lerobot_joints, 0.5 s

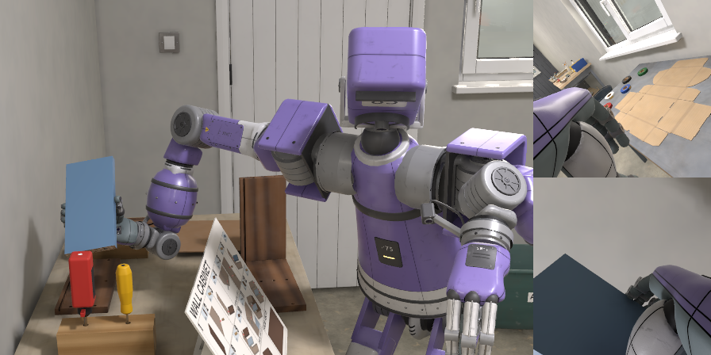R joints 81 102 -124 96 -80 -101 -49, 284 -591 271, 60 26 75, 57 -80 -18, 96, tips 14 -10 123, 21 107 123, 5 107 123, -13 107 122. L joints 116 77 -67 125 55 -81 62, 520 320 323, 25 6 -97, -93 -25 -26, 34, tips 15 -22 124, 21 -71 125, 4 -71 125, -13 -71 121. Torso joints 392. Base. Camera 1295 578 791, -78 -55 -29, -57 82 -1
{"right_j1.pos": 81.0, "right_j2.pos": 102.0, "right_j3.pos": -123.9, "right_j4.pos": 96.3, "right_j5.pos": -79.7, "right_j6.pos": -101.5, "right_j7.pos": -48.7, "right_grip.pos": 100, "right_thumb_x.pos": 14.2, "right_thumb_y.pos": -10.3, "right_thumb_z.pos": 123.0, "right_index_x.pos": 21.0, "right_index_y.pos": 107.1, "right_index_z.pos": 122.8, "right_middle_x.pos": 4.6, "right_middle_y.pos": 107.3, "right_middle_z.pos": 123.5, "right_ring_x.pos": -12.6, "right_ring_y.pos": 106.7, "right_ring_z.pos": 121.9, "left_j1.pos": 116.0, "left_j2.pos": 76.6, "left_j3.pos": -67.5, "left_j4.pos": 125.4, "left_j5.pos": 54.8, "left_j6.pos": -81.4, "left_j7.pos": 61.9, "left_grip.pos": 36, "left_thumb_x.pos": 15.4, "left_thumb_y.pos": -22.0, "left_thumb_z.pos": 124.4, "left_index_x.pos": 20.5, "left_index_y.pos": -70.9, "left_index_z.pos": 125.2, "left_middle_x.pos": 3.9, "left_middle_y.pos": -71.3, "left_middle_z.pos": 125.1, "left_ring_x.pos": -12.6, "left_ring_y.pos": -71.3, "left_ring_z.pos": 121.1, "t1.pos": 392.2, "forward.pos": 0.0, "left.pos": 0.0, "turn_left.pos": 0.0}

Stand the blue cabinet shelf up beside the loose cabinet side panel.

{"right_j1.pos": 75.7, "right_j2.pos": 99.4, "right_j3.pos": -124.5, "right_j4.pos": 86.0, "right_j5.pos": -90.3, "right_j6.pos": -97.9, "right_j7.pos": -56.1, "right_grip.pos": 91, "right_thumb_x.pos": 12.7, "right_thumb_y.pos": 9.9, "right_thumb_z.pos": 125.0, "right_index_x.pos": 20.6, "right_index_y.pos": 86.9, "right_index_z.pos": 126.9, "right_middle_x.pos": 4.7, "right_middle_y.pos": 101.2, "right_middle_z.pos": 124.4, "right_ring_x.pos": -12.2, "right_ring_y.pos": 98.8, "right_ring_z.pos": 123.8, "left_j1.pos": 116.0, "left_j2.pos": 76.6, "left_j3.pos": -67.5, "left_j4.pos": 125.4, "left_j5.pos": 54.8, "left_j6.pos": -81.4, "left_j7.pos": 61.9, "left_grip.pos": 36, "left_thumb_x.pos": 15.6, "left_thumb_y.pos": -21.7, "left_thumb_z.pos": 124.4, "left_index_x.pos": 20.5, "left_index_y.pos": -71.8, "left_index_z.pos": 125.1, "left_middle_x.pos": 3.9, "left_middle_y.pos": -71.4, "left_middle_z.pos": 125.0, "left_ring_x.pos": -12.6, "left_ring_y.pos": -71.3, "left_ring_z.pos": 121.1, "t1.pos": 392.3, "forward.pos": -0.1, "left.pos": -0.2, "turn_left.pos": 0.0}
